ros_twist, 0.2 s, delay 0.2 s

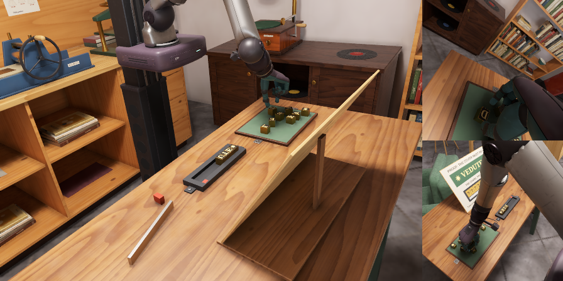R 495 66 60, 0 0 -100, 21 98 0, 20, tips 15 23 124, 15 72 126, 6 43 74, -10 40 66, -22 39 59. Base. Camera 1025 -912 528, -57 67 -48, 79 61 -9

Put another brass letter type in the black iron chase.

twist: {linear: {x: 0.000, y: 0.000, z: -0.012}, angular: {x: -0.01, y: 0.01, z: 0.00}}
gripper: {position: 0.009}
thumb: {thumb_x: 0.000, thumb_y: 0.009, thumb_z: 0.000}
index: {index_x: 0.000, index_y: -0.006, index_z: -0.004}
middle: {middle_x: 0.000, middle_y: 0.000, middle_z: 0.000}
ring: {ring_x: 0.000, ring_y: 0.000, ring_z: 0.000}
little: {little_x: 0.000, little_y: 0.000, little_z: 0.000}
cmd_vel: {linear: {x: 0.000, y: 0.000}, angular: {z: 0.00}}
